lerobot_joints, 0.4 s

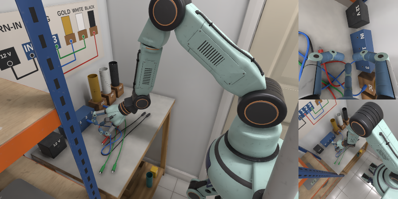R joints 0 39 122 -33 -43 67, 551 92 64, 70 37 -61, 68 -61 41, 22, tips 0 -19 133, 16 10 133, -17 9 132. Torso joints 276. Base. Camera 92 530 627, 35 -74 -57, -91 -42 0
{"j1.pos": 0.2, "j2.pos": 38.9, "j3.pos": 122.4, "j4.pos": -33.1, "j5.pos": -43.2, "j6.pos": 66.6, "grip.pos": 16, "thumb_x.pos": 0.0, "thumb_y.pos": -19.1, "thumb_z.pos": 132.7, "index_x.pos": 16.5, "index_y.pos": 10.2, "index_z.pos": 132.8, "middle_x.pos": -16.7, "middle_y.pos": 9.3, "middle_z.pos": 132.4, "t1.pos": 275.5, "forward.pos": 0.0, "left.pos": 0.0, "turn_left.pos": 0.0}

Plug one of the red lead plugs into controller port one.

{"j1.pos": 7.8, "j2.pos": 40.2, "j3.pos": 118.8, "j4.pos": -62.0, "j5.pos": -47.1, "j6.pos": 74.5, "grip.pos": 15, "thumb_x.pos": 0.0, "thumb_y.pos": -18.8, "thumb_z.pos": 132.7, "index_x.pos": 16.3, "index_y.pos": 9.4, "index_z.pos": 132.8, "middle_x.pos": -15.7, "middle_y.pos": 9.3, "middle_z.pos": 132.4, "t1.pos": 275.5, "forward.pos": -0.1, "left.pos": 0.0, "turn_left.pos": 0.0}
